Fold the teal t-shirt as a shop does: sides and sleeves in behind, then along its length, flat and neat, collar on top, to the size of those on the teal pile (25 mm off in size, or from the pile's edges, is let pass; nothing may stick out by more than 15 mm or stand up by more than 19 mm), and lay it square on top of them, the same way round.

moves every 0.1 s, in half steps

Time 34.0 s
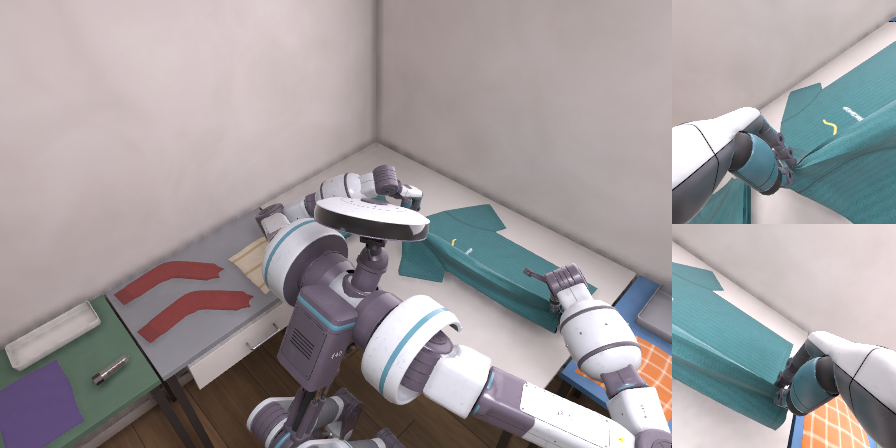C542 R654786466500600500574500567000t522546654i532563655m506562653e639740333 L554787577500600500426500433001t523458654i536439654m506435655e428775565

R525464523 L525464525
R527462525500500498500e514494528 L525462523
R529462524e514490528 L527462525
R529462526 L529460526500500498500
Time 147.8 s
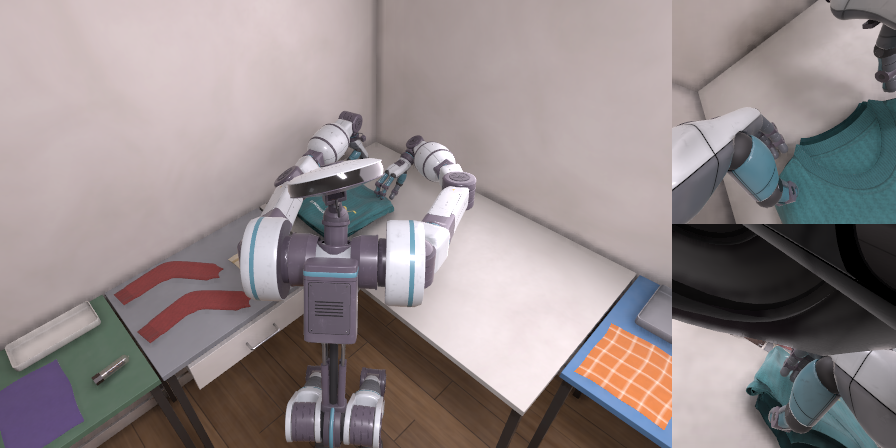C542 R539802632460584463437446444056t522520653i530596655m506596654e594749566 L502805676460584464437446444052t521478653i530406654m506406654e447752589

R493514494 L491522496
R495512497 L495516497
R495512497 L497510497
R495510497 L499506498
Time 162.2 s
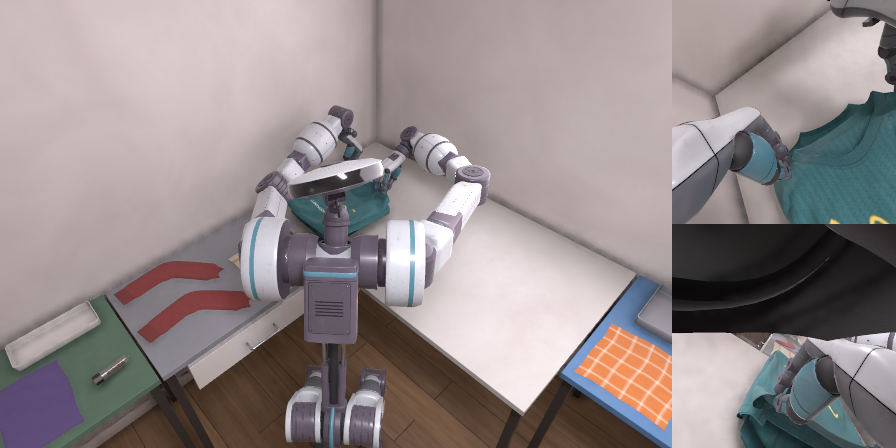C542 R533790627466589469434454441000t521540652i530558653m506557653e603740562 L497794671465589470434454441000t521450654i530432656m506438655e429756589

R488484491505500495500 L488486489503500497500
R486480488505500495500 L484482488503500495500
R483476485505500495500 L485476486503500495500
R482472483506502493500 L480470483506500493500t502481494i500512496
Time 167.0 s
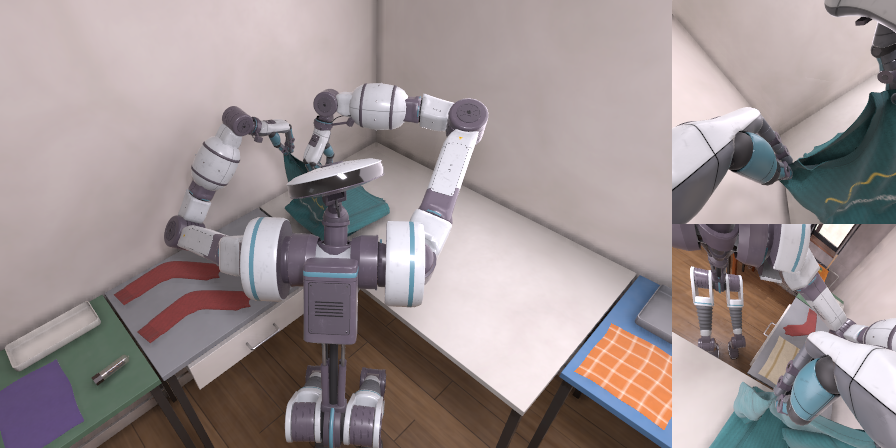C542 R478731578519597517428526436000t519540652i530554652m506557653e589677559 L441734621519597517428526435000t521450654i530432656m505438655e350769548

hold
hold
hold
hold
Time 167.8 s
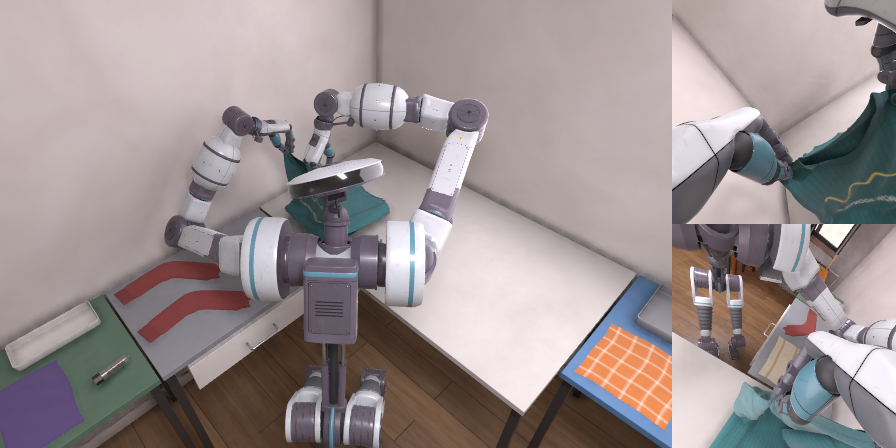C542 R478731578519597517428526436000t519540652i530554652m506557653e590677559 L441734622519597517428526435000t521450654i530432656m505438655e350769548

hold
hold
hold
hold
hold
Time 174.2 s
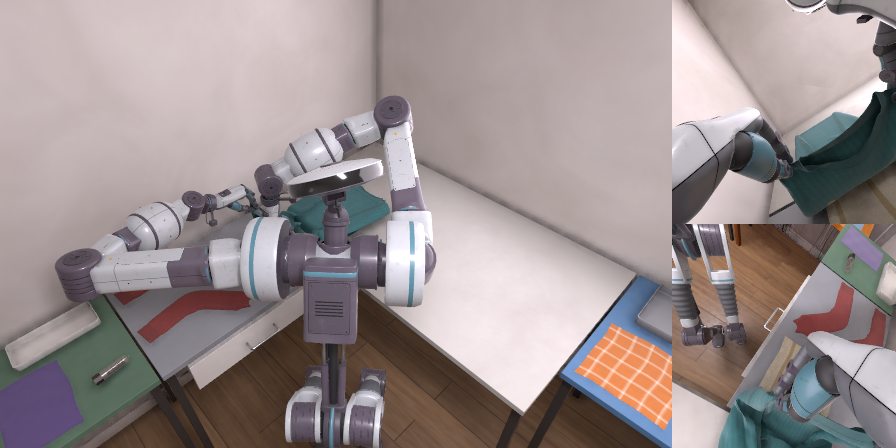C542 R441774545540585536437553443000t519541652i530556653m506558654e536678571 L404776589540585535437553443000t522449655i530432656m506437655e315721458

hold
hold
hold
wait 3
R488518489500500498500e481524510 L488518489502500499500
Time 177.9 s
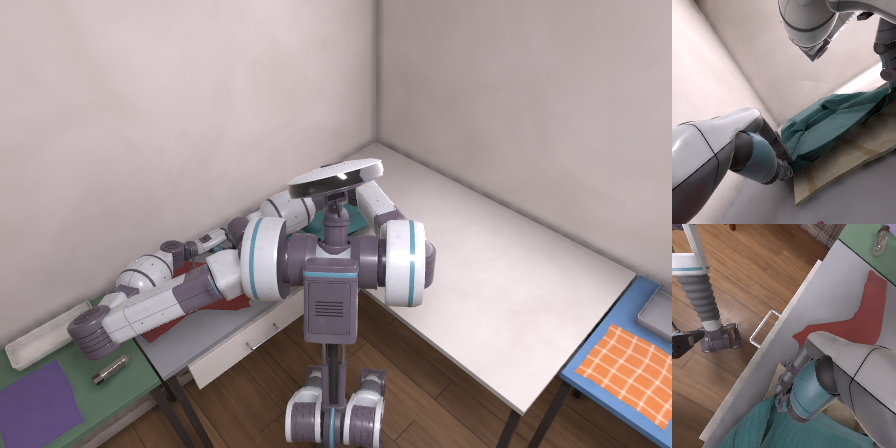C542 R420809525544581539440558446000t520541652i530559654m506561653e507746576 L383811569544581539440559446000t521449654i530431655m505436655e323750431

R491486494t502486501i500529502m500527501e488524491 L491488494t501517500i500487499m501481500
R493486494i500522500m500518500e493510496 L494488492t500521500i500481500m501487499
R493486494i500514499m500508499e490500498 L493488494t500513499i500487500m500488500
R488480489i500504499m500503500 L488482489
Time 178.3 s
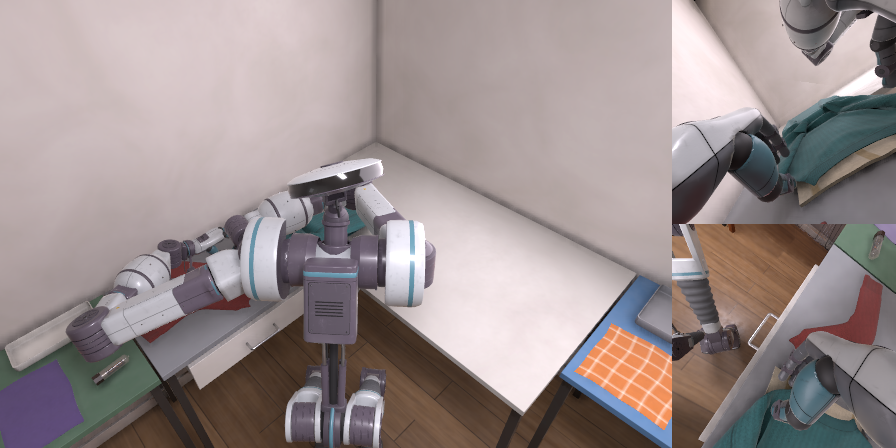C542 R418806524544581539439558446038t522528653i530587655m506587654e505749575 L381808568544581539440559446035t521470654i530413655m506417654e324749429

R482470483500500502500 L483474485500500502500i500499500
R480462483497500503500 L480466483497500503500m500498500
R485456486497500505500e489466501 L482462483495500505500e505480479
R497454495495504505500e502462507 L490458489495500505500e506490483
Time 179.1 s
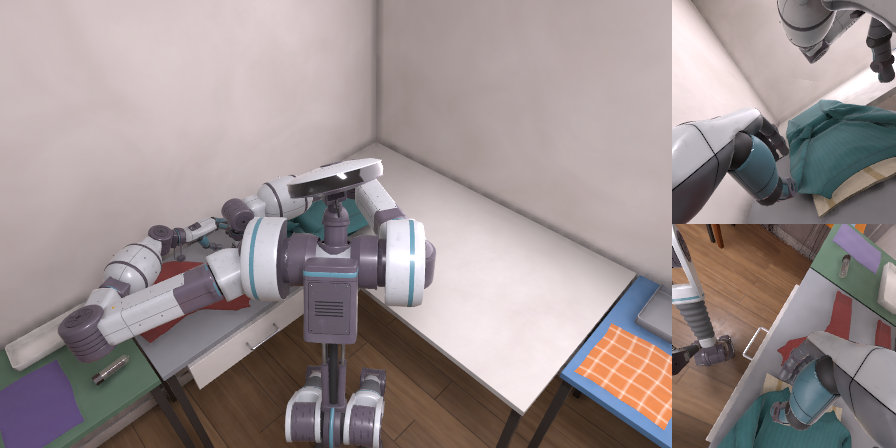C542 R417788522541586531431551448040t522527653i530588655m506588654e507736577 L377793564538586534436551443040t521472653i530412655m506412655e325740424

R528454513494524507500e555426518 L501456502489500510500
R530458514496526507500e558426514 L501456504489500510500
R532460514496526507500e561428511 L501458504491500510500
R529464515496526507500e557422504 L499460504491500512500
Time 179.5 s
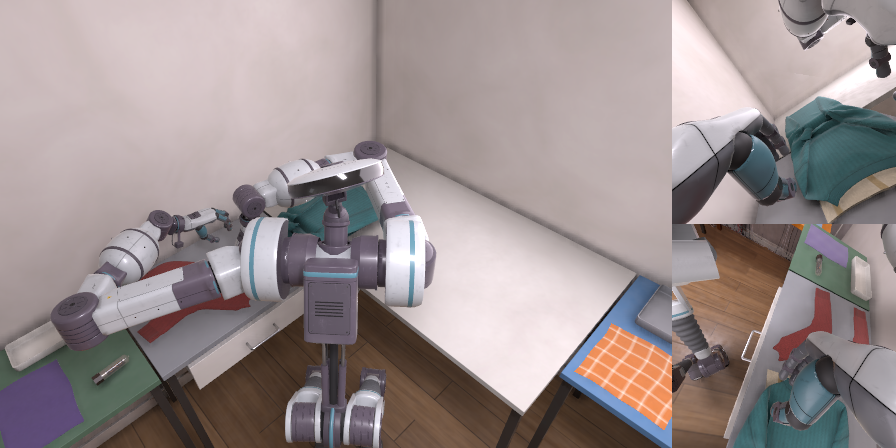C542 R423779524541589521420546461040t522527653i530588655m506588654e518721580 L377784565531591528432541439040t521472653i530412655m506412655e323730427

R527468515496526507500e556422499 L499462504489500512500
R527470517496526507500e556428497 L501464504491500510500e494464515
R527474517497524505500e556450497 L503468505491500510500e495476513
R527472517497524505500e553454495 L505466505491500510500
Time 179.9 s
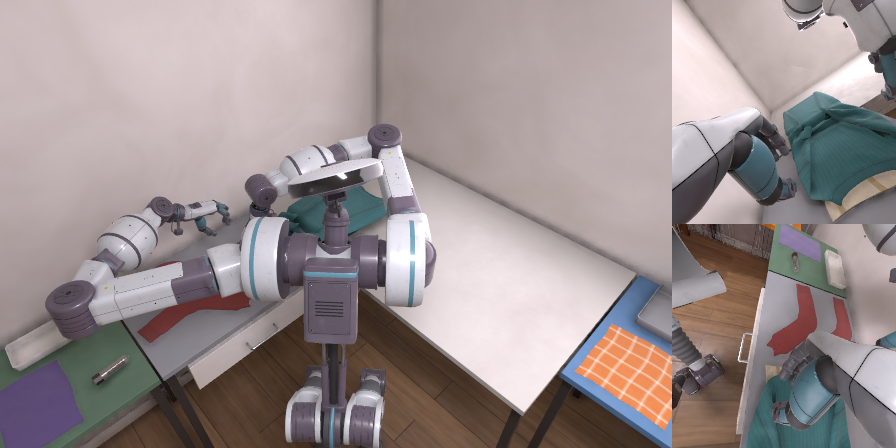C542 R429773527540591512412541475040t522527653i530588655m506588654e530707580 L376777565523595521429532437040t521472653i530412655m506412655e321722430

R527468517498526508500e557458496 L504464507489500510500e494470525
R529472515498528508500e559474496 L506468510489500510500e492460531
R529472517498528508500 L509466513491500512500e492460531
R531476518499528506500 L513470514491500512500
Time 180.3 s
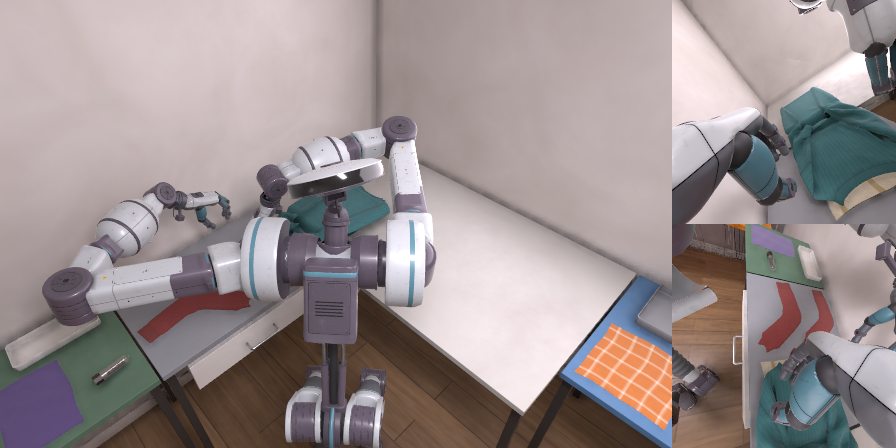C542 R434767530536593503407536492040t522527653i530588655m506588654e542700579 L377770567516598514427521435040t521472653i530412655m506412655e320715436

R530476520500528506500 L515468514491500510500
R530476520500528506500 L515468516489500510500
R530476520500528506500 L516470518489500510500
R532478520501530504500 L518472519491500512500
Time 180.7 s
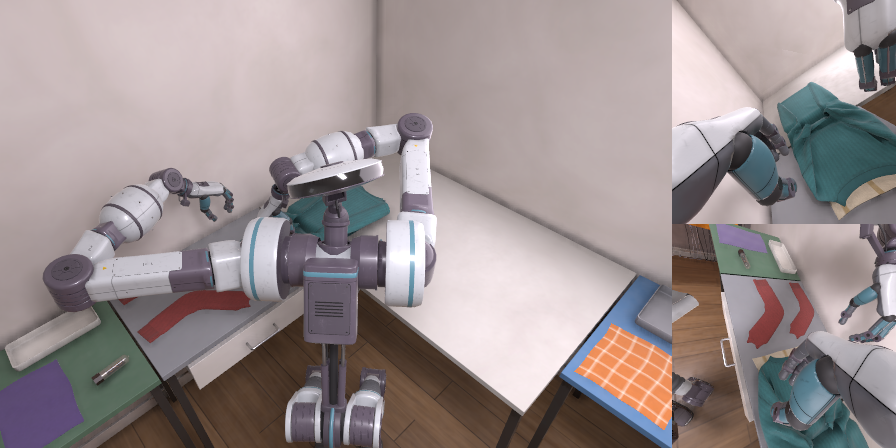C542 R440762533531595496406532512040t522527653i530588655m506588654e554697577 L380764570509599507426511434040t521472653i530412655m506412655e318712444

R532480520501530504500e551476486 L520472519491500512500
R532480520500532506500e554474482 L521472522489500512500
R532482520502532507500e550476481 L521472524489500510500
R534484523503532505500 L523474524489500512500
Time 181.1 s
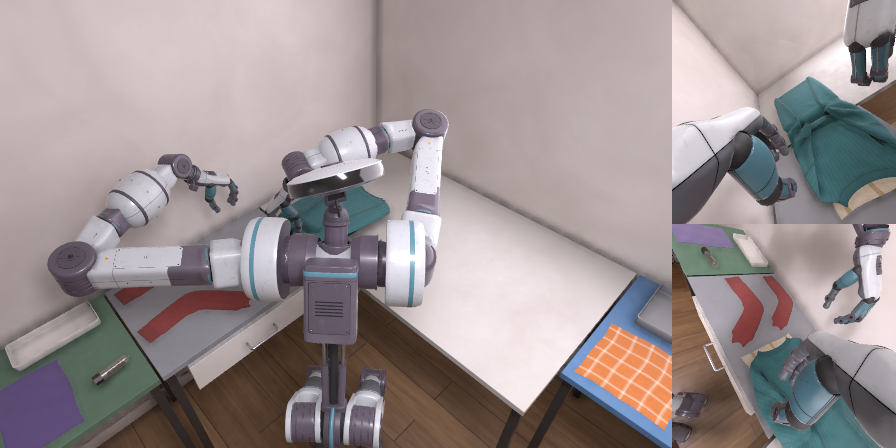C542 R447758537526596490410528534040t522527653i530588655m506588654e565692574 L384758574500600500426500433040t521472653i530412655m506412655e316713457

R534484523503532505500 L525474525491500512500
R535486523503534505500 L525476525491500512500
R535488523503534503500 L524476527491500512500
R532490522503532503500 L525480525489500510500
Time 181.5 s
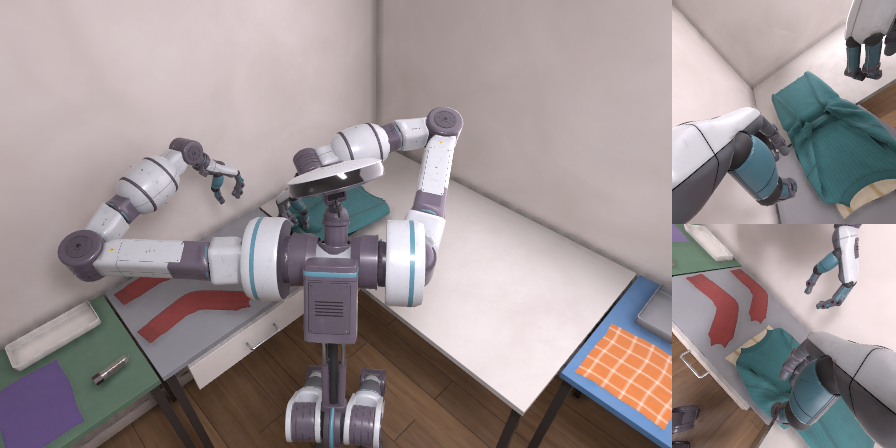C542 R454755542519597486420524555040t522527653i530588655m506588654e575689570 L389753579492599493426489433040t521472653i530412655m506412655e314717473

R528492519503528503500 L523484522491500510500
R523496516501524502500 L518486519494500509500
R519496513502520500500 L517488516494500507500
R514498510502514500500e513486489 L512492511495500505500
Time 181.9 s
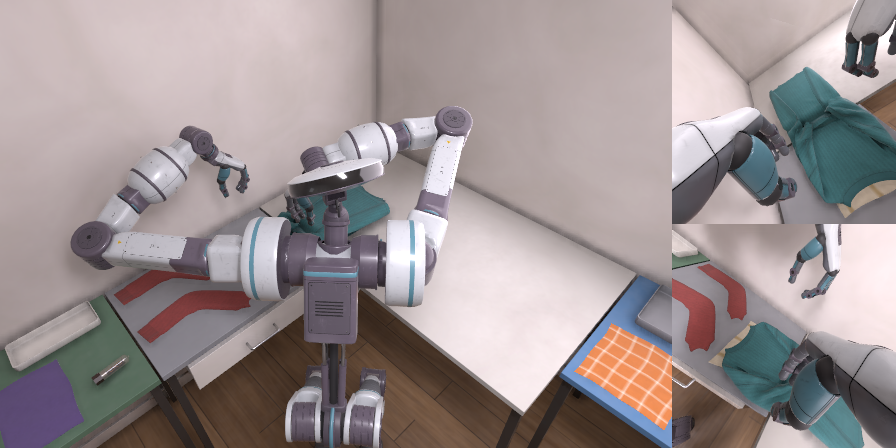C542 R459754546515598484431522569040t522527653i530588655m506588654e581687567 L393749583486598488427481434040t521472653i530412655m506412655e315722487

R511498507502510500500 L508496508
L503496503500500502500
hold
L500500500
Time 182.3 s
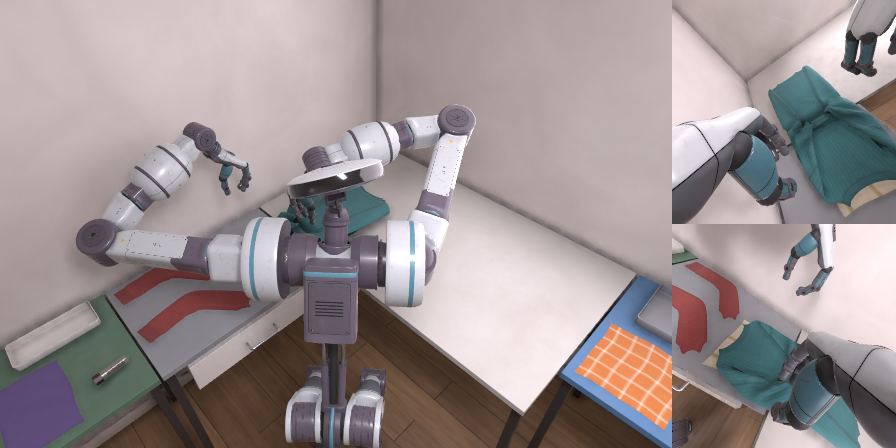C542 R460754547514598484434521573040t522527653i530588655m506588654e582686566 L394749584485598486427479434040t521472653i530412655m506412655e315723491

hold
hold
hold
L509500506t500503500i500496500m500497500
L517500513t500507500i500493500m500493500
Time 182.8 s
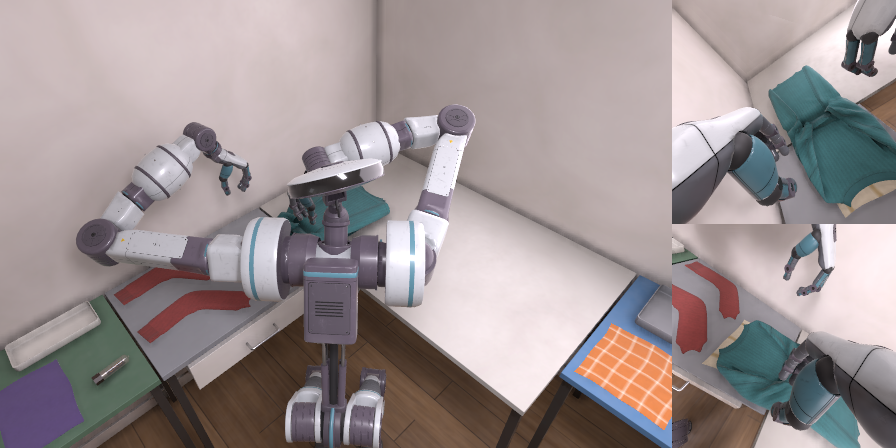C542 R460754546514598484434521572040t522527653i530588655m506588654e582686566 L394749584485598486427479434042t521473653i530411655m506411655e315724492

L530502520t500510500i500490500m500490500
L539502526t500511500i500490500m500489500
L551502533t500511500i500489500m500490500
L561504538t500511500i500489500m500490500e522524580
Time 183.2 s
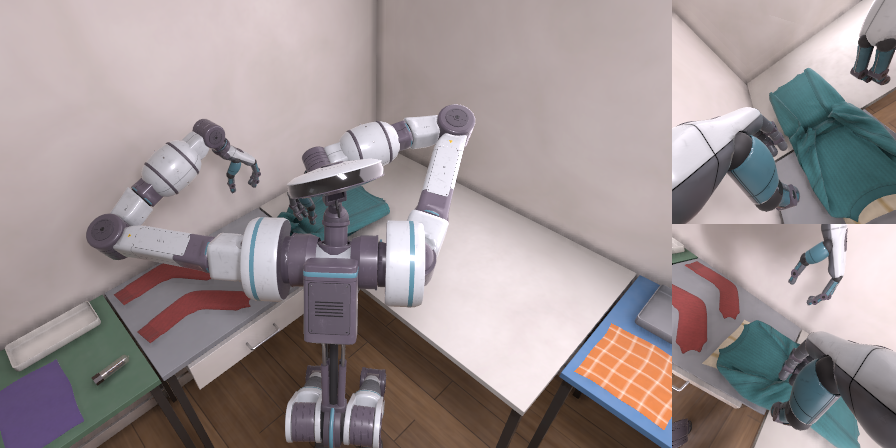C542 R460754546514598484434521572040t522527653i530588655m506588654e582686566 L402749589485598486427479434067t521486653i530398655m506398655e318728504

L571506544t500511500i500489500m500489500e529522590
L579508548500502498500t500511500i500490500m500489500
L583510549t500511500i500490500m500489500
L583512547502500499500t500511500i500490500m500490500
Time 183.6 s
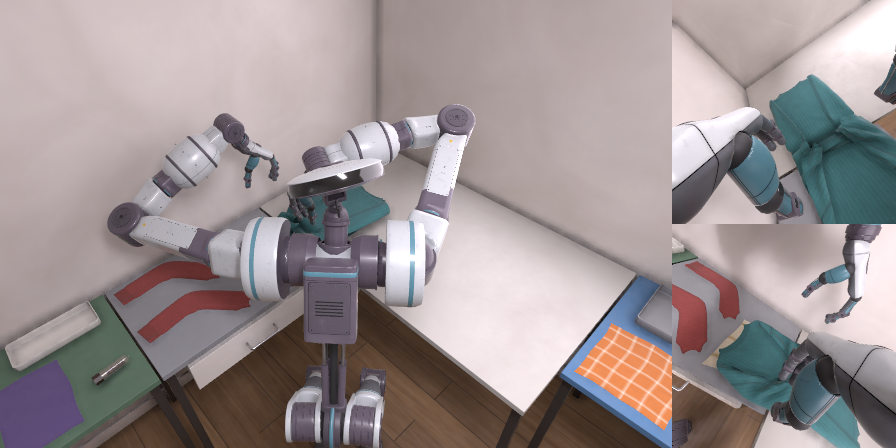C542 R460754547514598484434521572040t522527653i530588655m506588654e582685566 L418751599485598486427480435096t521500653i530384655m506384655e325733524

L582512545504500499500t501509500i500491500m500489500
L582514543t501510499i500491499m500489500
L582514543503500497500e548516572
L583516541503500497500t500504499i500497499
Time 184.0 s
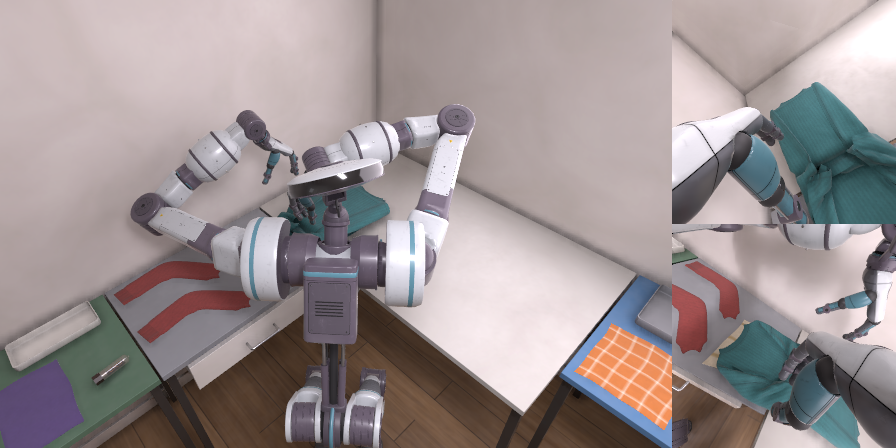C542 R460754546514598484434521572040t522527653i530588655m506588654e582685566 L433753607486598487427481435119t522512653i530372654m505371655e336738541

L581520541505500497500
L582528537505500497500
L580532536505500497500
L578536534505500495500
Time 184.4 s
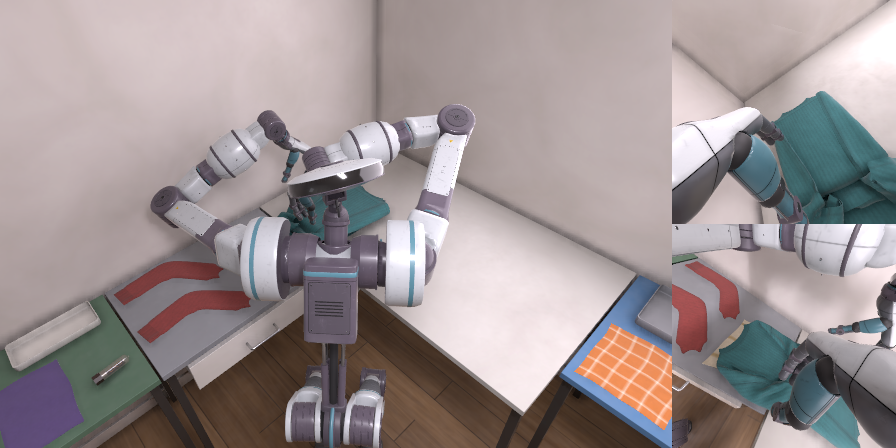C542 R460754547514598484434521572040t522527653i530588655m506588654e582685566 L451758616488599489427484434119t522514652i530374655m505370655e347742554

L573536528505500495500e544516540
L564534524
L553528519505500497500
L542524514
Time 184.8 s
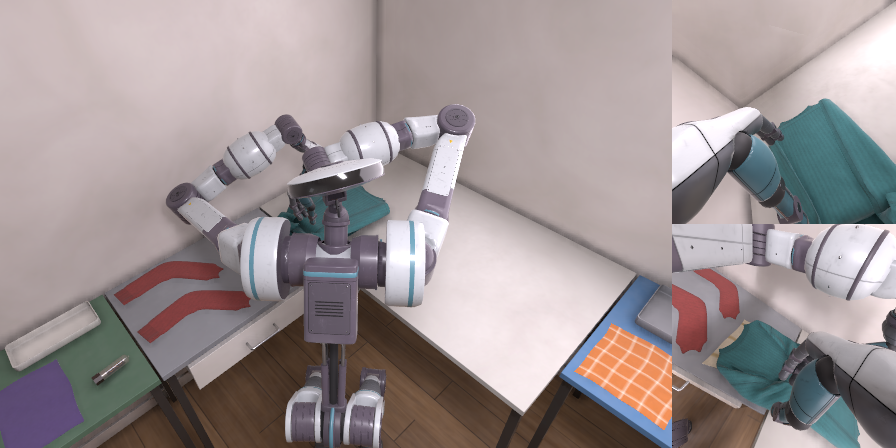C542 R460754547514598484434521572040t522527653i530588655m506588654e582685566 L467766622490599491426487434119t522514652i530374655m505370655e356746562

L531520510503500497500
L523514506
L511508505
L503502503502500499500
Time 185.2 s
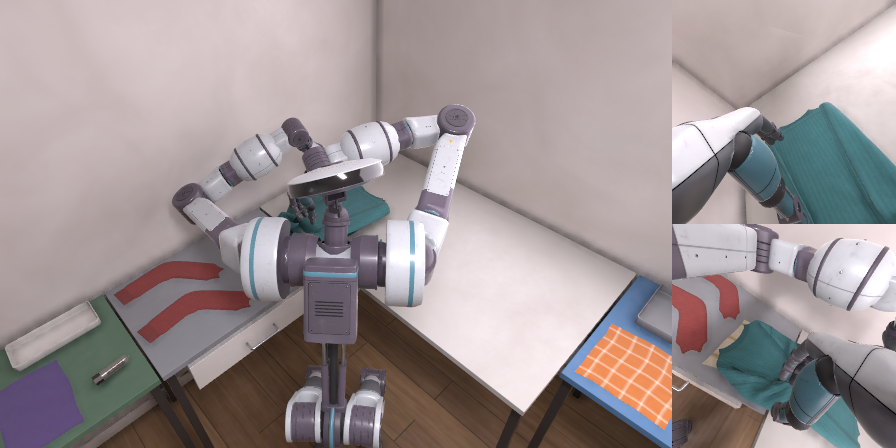C542 R460754547514598484434521572040t522527653i530588655m506588654e582685566 L472769624492599492426489434119t522514652i530374655m505370655e360748564

hold
L499500498
L500502500
L504510501
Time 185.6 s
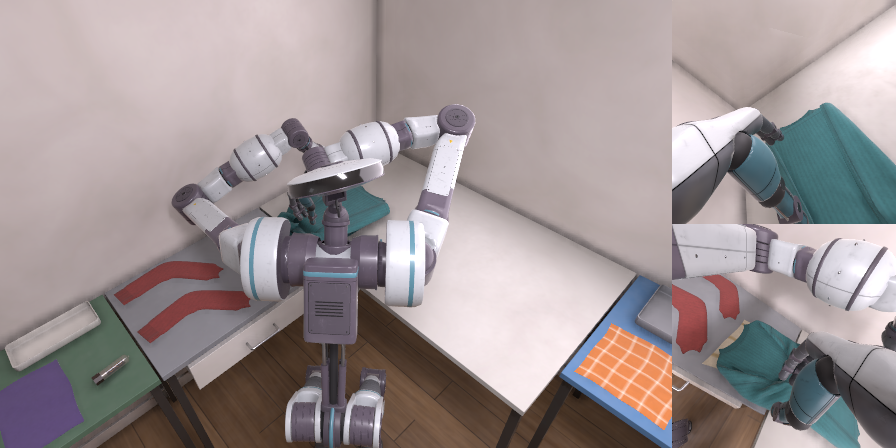C542 R460754546514598484434521572040t522527653i530588655m506588654e582685566 L472769624492599493426490434119t522514652i530374655m505370655e359748564

L510522502500500498500
L520542503503500497500
L528560505503500497500
L534574504503500495500
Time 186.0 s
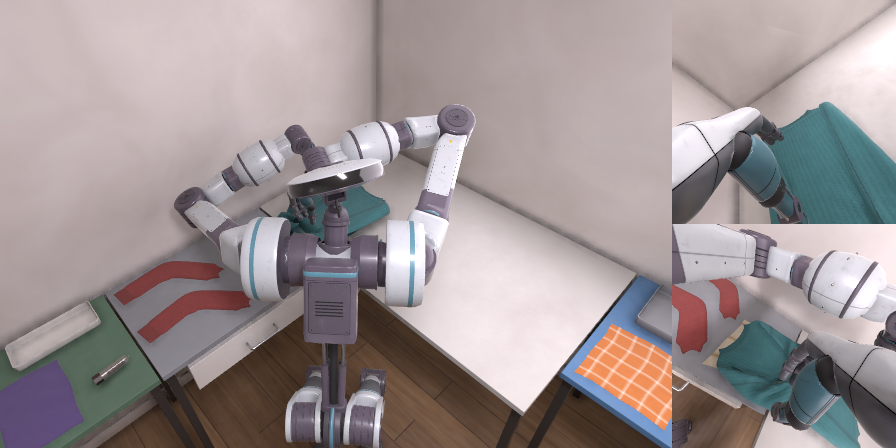C542 R460754546514598484434521572040t522527653i530588655m506588654e582685566 L476777624494600494426492433119t522514652i530374655m505370655e360753564

L537580507505500495500e511540497
L537586507507500496500e510542494
L538584505505500495500e514544495
L534578504506500493500e514544493
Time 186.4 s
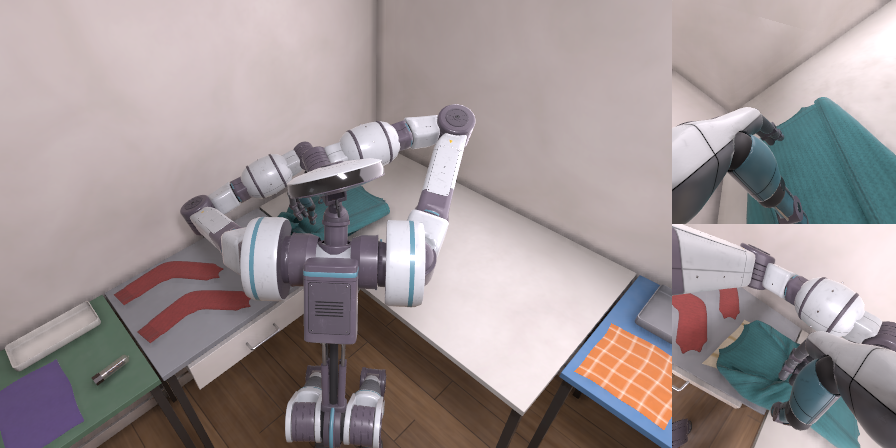C542 R460754547514598484434521572040t522527653i530588655m506588654e582685566 L484794626497600498426496433119t522514652i530374655m505370655e364762563

L530568503
L522550503505500497500
L516532502503500497500
L508516500
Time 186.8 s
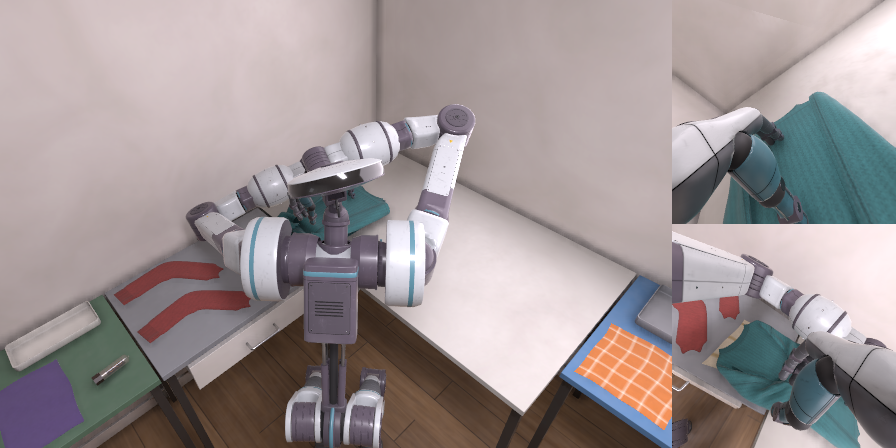C542 R460754547514598484434521572040t522527653i530588655m506588654e582685566 L489805626500600500426500433119t522514652i530374655m505370655e366768562

hold
L500502500
hold
Lm501500499
hold
L500504500
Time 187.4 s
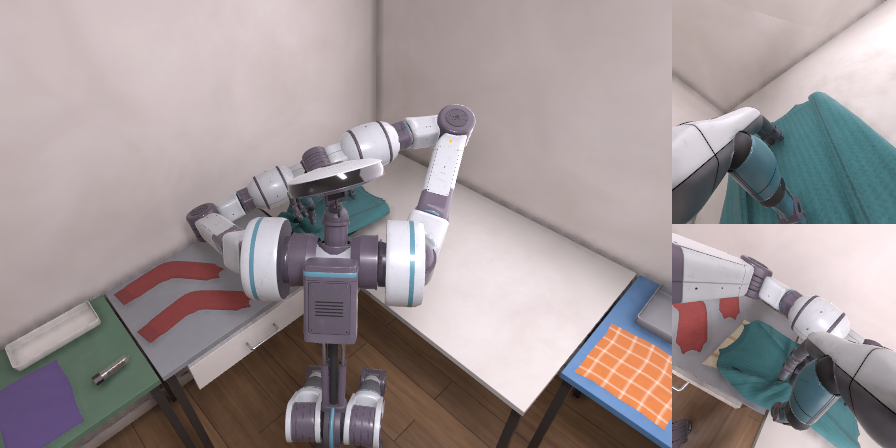C542 R460754547514598484434521572040t522527653i530588655m506588654e582685566 L489806626501600500426501433119t522514652i530374655m506370654e366769562

L500508500
L500512500i500496499
L500516500i500495498
L500518500m501500501
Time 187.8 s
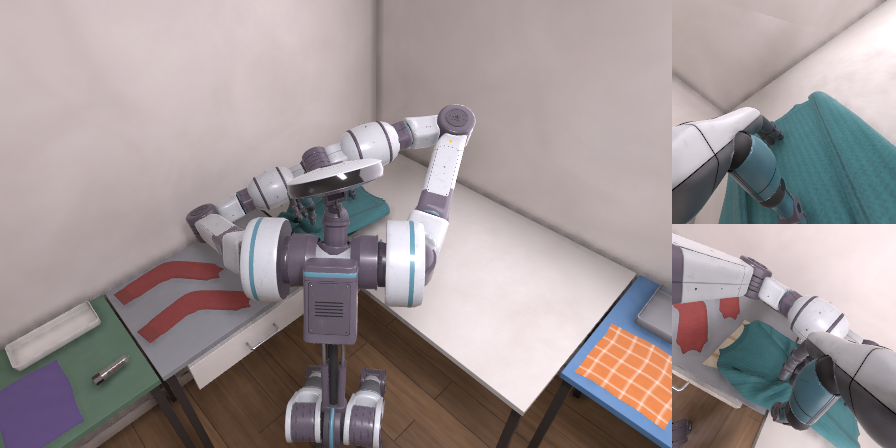C542 R460754546514598484434521573040t522527653i530588655m506588654e582685566 L489806627501600501426501433119t522515652i530371654m506370653e366769562

Li499497499
Lt500499500i500499500
Li500501500
Lt500498501i500502501
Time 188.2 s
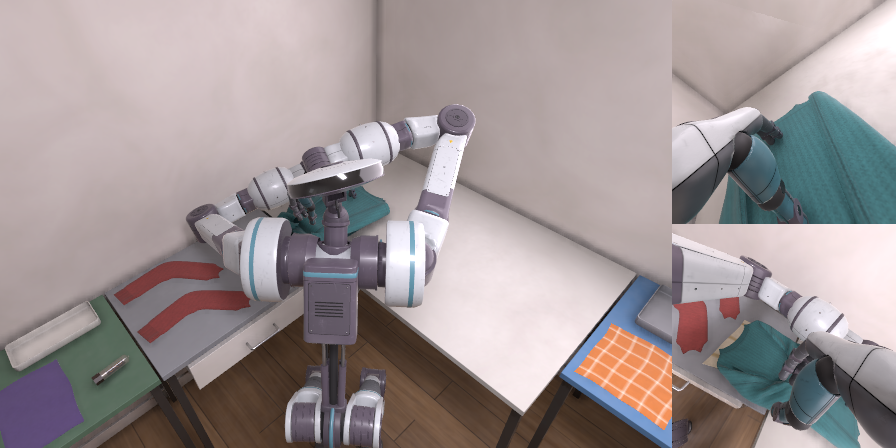C542 R460754546514598484434521573040t522527653i530588655m506588654e582685566 L489806627501600502426502433119t522515651i530369653m506370654e366770562

L500512500t500497501m500499501
L500504500
L501500502t500497501m500499501
L503502503
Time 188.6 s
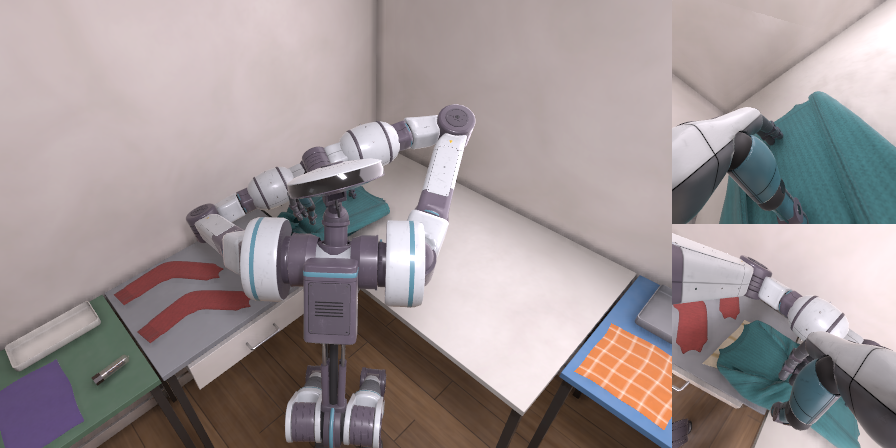C542 R460754546514598484434521572040t522527653i530588655m506588654e582686566 L489806627501600501426501433119t522514652i530370653m506370655e366769562

L509502506m500499501
L512502511
L515504514
L518504517t500501500
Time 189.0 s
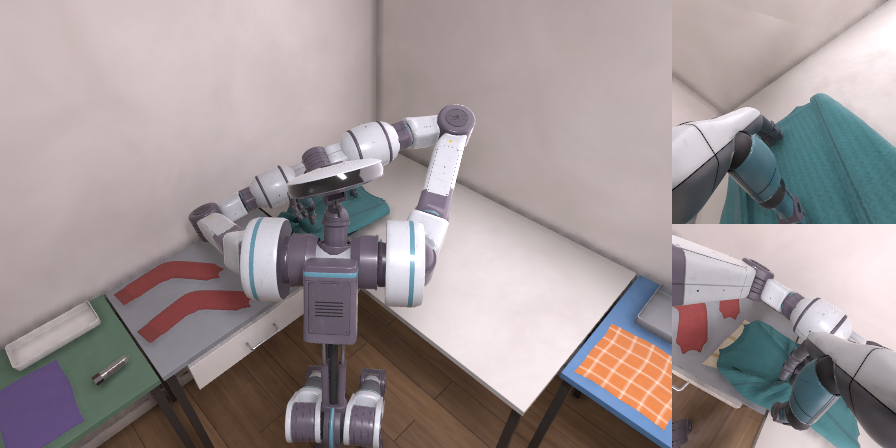C542 R460754546514598484434521573040t522527653i530588655m506588654e582685566 L491806628501600501426501433119t522512652i530370653m506372656e368770564

L520504519m500497499
L520504519m500496499
L518504519m500495499
L518504517m500495499
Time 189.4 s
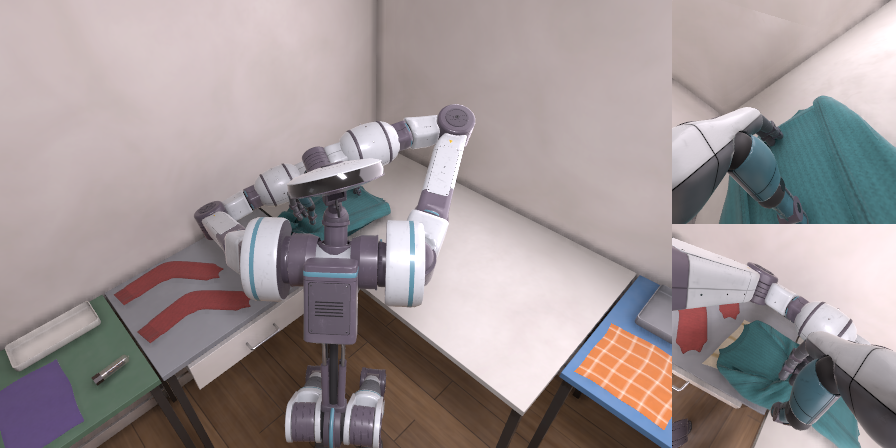C542 R460754546514598484434521572040t522527653i530588655m506588654e582685566 L495806632501600501426501433119t522513652i530370653m506372655e373770566

L515504514m499495499
L510504509m499495499
L507502506
Lm500495499
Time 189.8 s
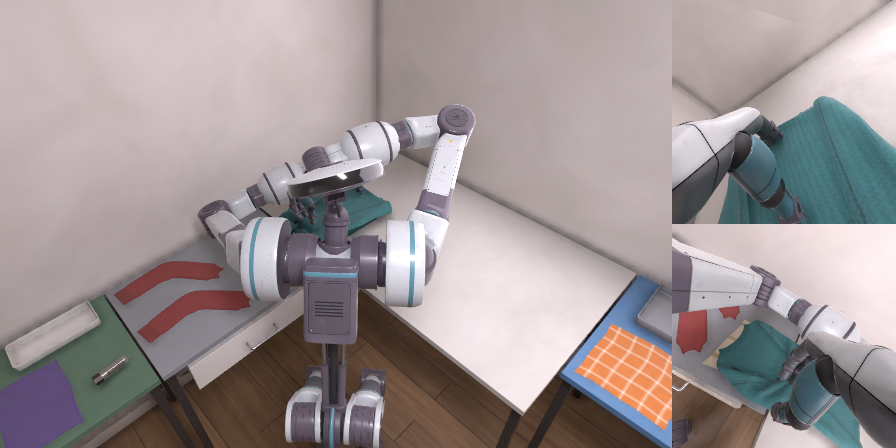C542 R460754546514598484434521572040t522527653i530588655m506588654e582685566 L498806634501600501426501433119t521513652i530370653m505370655e375770568

L501502502m500496499
hold
hold
hold
Lm500499500
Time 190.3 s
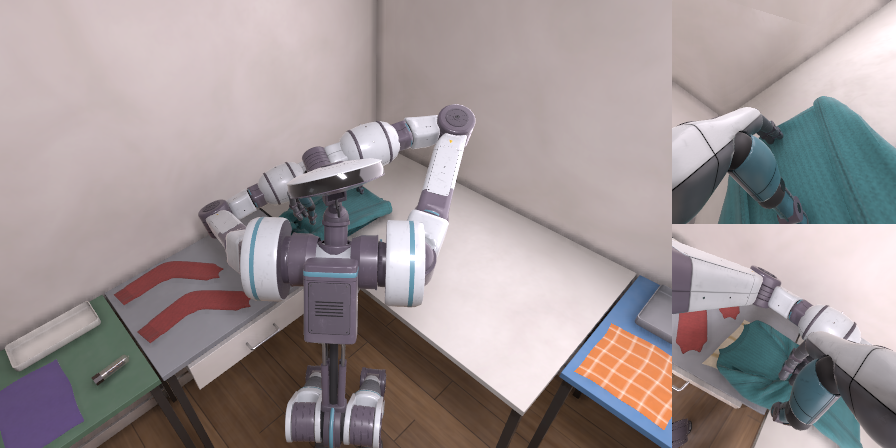C542 R460754547514598484434521572040t522527653i530588655m506588654e582685566 L498806634501600500426501433119t522514652i530370653m506368654e376770568

hold
Lm501501500
hold
Lm501501501
Lm500501501
Lm500502501
hold
hold
Lm500502500
hold
Lm500502500
L500502500500500500500
Lm500502500
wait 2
Lm499501501
hold
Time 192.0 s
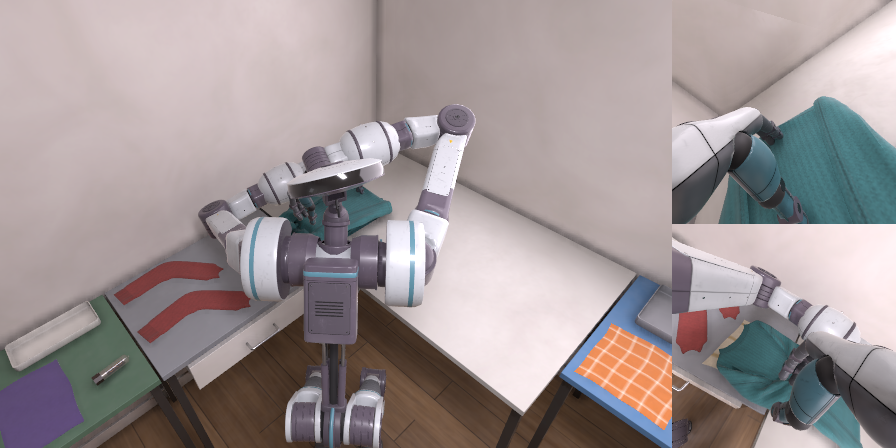C542 R460754546514598484434521572040t522527653i530588655m506588654e582685566 L498806634501600501426501433119t522514652i530370653m506370654e376770568

hold
hold
Lm500501500
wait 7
L500506500
L500508500498500501500
hold
Lm500501500
Lt499500500
hold
hold
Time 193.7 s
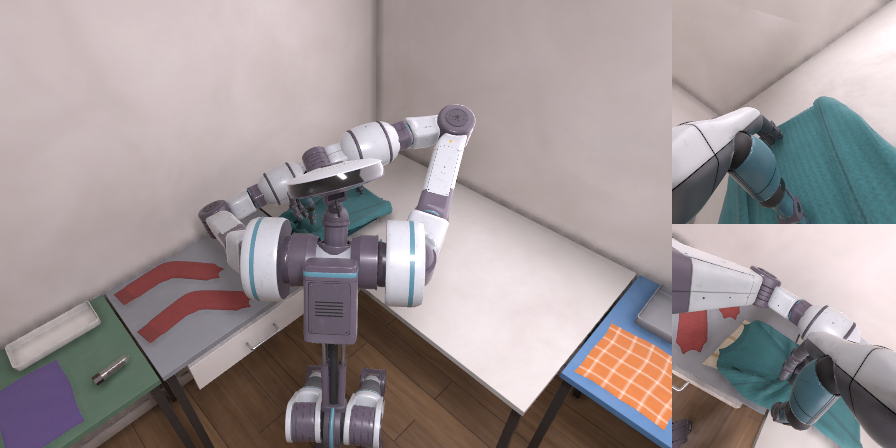C542 R460754546514598484434521572040t522527653i530588655m506588654e582685566 L498806634501600501426501433119t521514652i530370653m506370654e376770568

L501508502m500501501e503492505
L504508507e508492508
L510508511
L515508514t500499500m500499501
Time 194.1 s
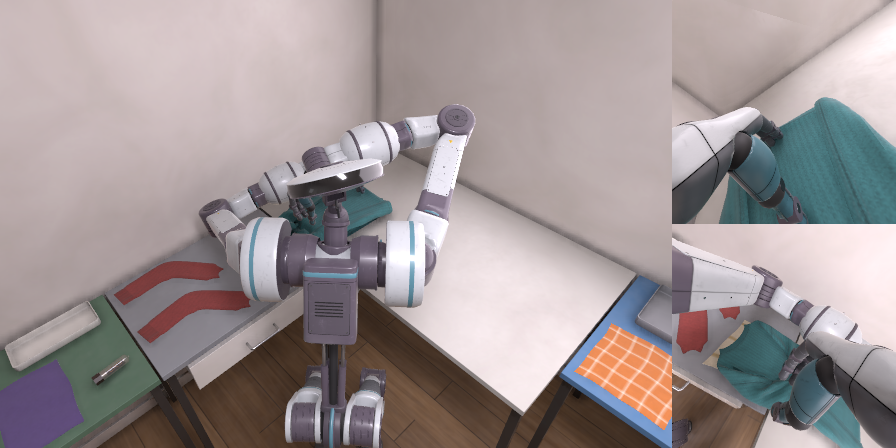C542 R460754546514598484434521572040t522527653i530588655m506588654e582685566 L499806635501600501426501433119t521514652i530370653m506374655e376769569

L517508516m500496500
L517510516m500494500
L513510514m500492500
L510510509m500490500
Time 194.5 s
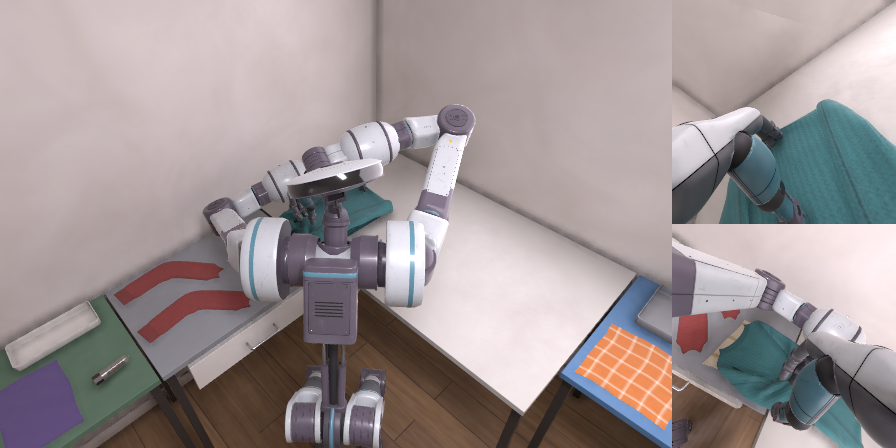C542 R460754546514598485434521573040t522527653i530588655m506588654e582685566 L502806638501600501426502433119t521514652i530370653m506375655e380770570

Lt501499500m500489499
Lm500489499
Lm500489499
hold
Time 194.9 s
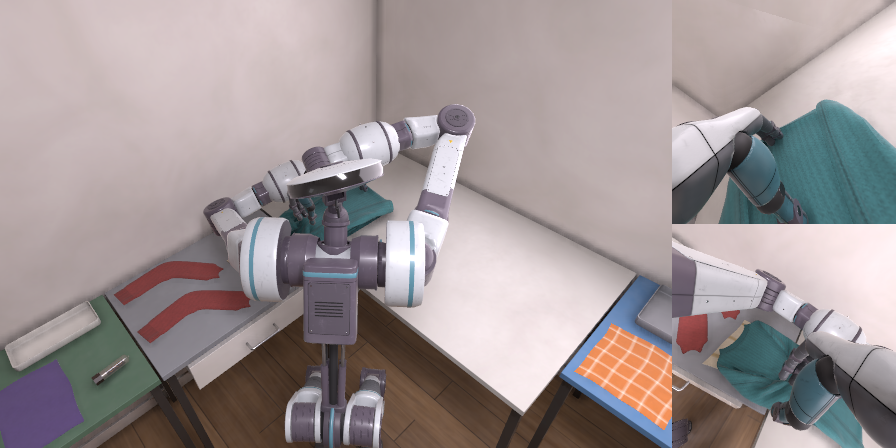C542 R460754546514598484434521573040t522527653i530588655m506588654e582685566 L502806638501600501426502433119t522513652i530370653m506371655e380770571

Lt501499500m500491499
hold
Lt501498500m500492498
Lt501497500
hold
Lt500497501
hold
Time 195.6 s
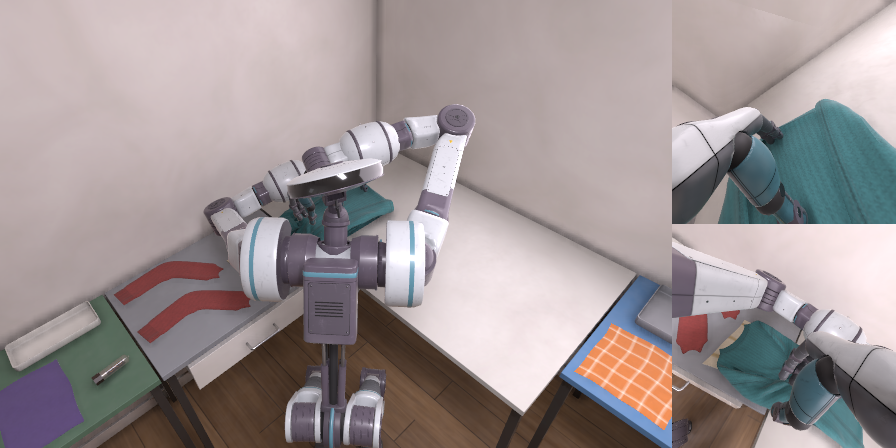C542 R460754546514598484434521573040t522527653i530588655m506588654e582685566 L502806638501600501426501433119t522510651i530370653m506367654e380770571

Lm500495500
Lm500496500
Lm500498500
L501504502m500499500
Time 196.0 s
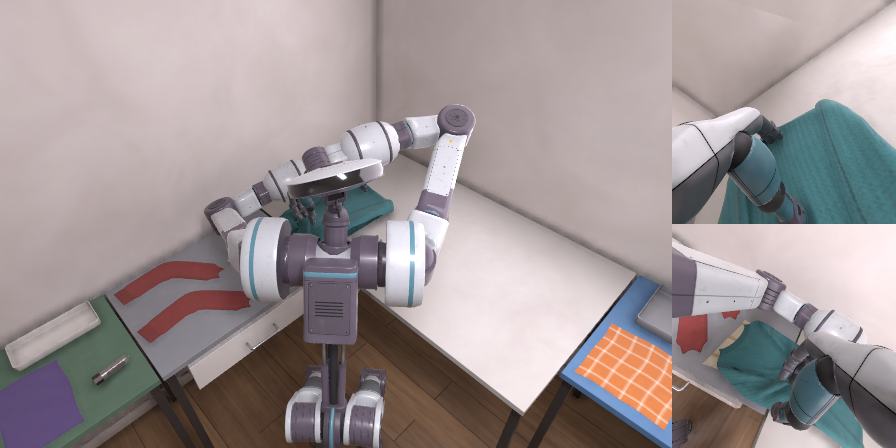C542 R460754546514598484434521573040t522527653i530588655m506588654e582685566 L502806638501600501426501433119t522509652i530370653m506366654e380770571

L500498502
L500490502m500500501
L495478503m500501500
L491468502t500503500m500503500
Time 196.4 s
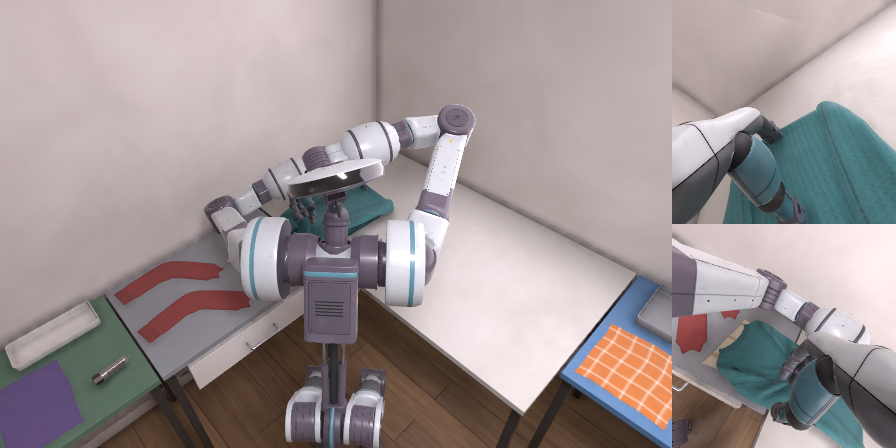C542 R461754547514598484434521572040t522527653i530588655m506588654e582685566 L502803638500600500426500433119t522508652i530370653m506367654e381769572

L484466504t500505500m500503500
L477470511500498500500t499505499m500502500
L463472524500496500500
L453478534500494500500
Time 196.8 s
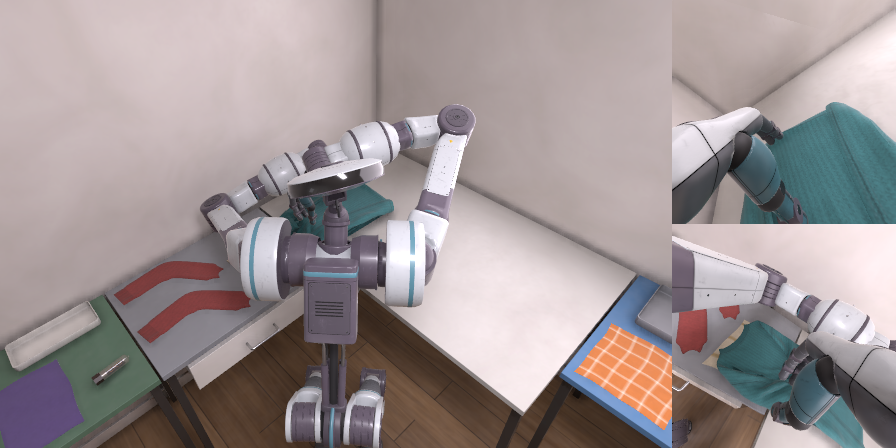C542 R460754547514598484434521572040t522527653i530588655m506588654e582685566 L496797642500600500427500432119t521513652i530370653m506369654e378765571

L446486536500494500500t500501500
L446496536500496500500e474486489
L447502538500496500500e476488490
L449506539500494500500
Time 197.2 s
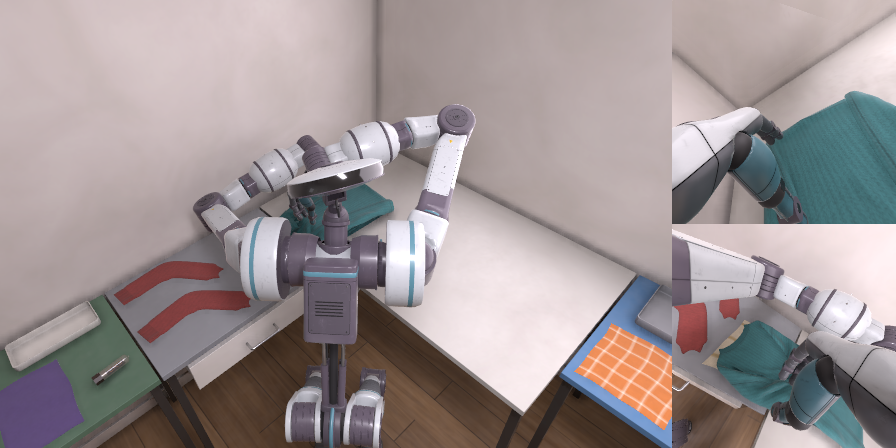C542 R460754546514598484434521572040t522527653i530588655m506588654e582685566 L486796649500600500429500430119t521514652i530370653m506369654e373763569

L457508531
L469510523
L480516514
L487522509
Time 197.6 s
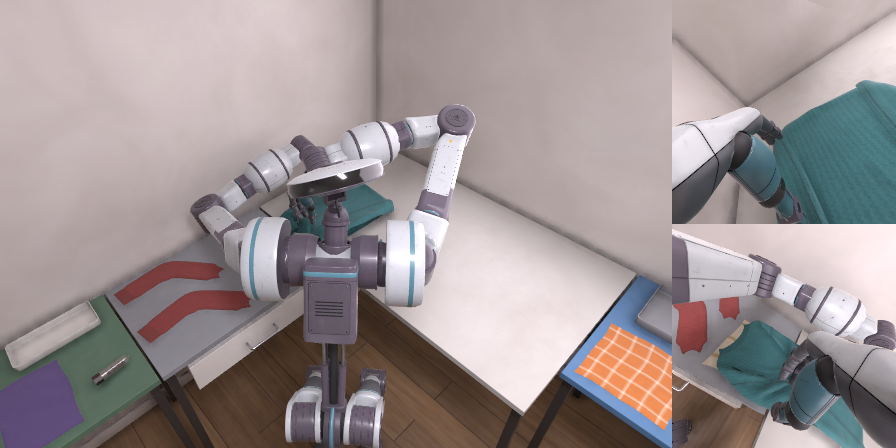C542 R460754547514598484434521572040t522527653i530588655m506588654e582685566 L478799654500600500430500428119t521514652i530370653m506369654e370763568

L492522506
L495516503
hold
L500502500
